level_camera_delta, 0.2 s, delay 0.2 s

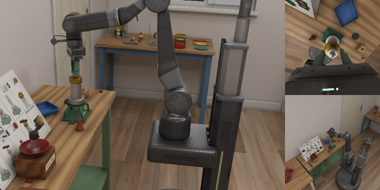R -277 517 1449, 0 100 0, -40 0 92, 49. Base. Camera 737, 2 39 92, 100 -5 0

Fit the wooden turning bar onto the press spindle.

R500472500 B500500500
